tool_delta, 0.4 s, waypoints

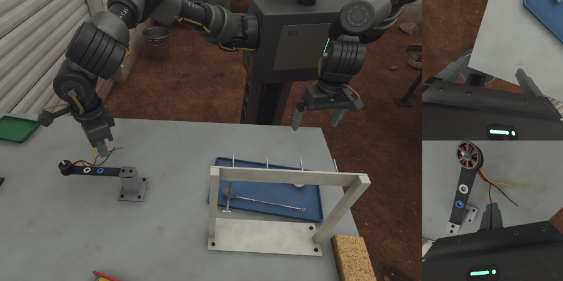R -269 501 428, -4 100 -3, -59 1 81, 1. L 311 501 542, 0 100 0, -99 0 -15, 110. Camera 574, 1 73 68, 100 -2 0

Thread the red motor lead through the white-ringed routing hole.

R543481441501544497499 L500500500
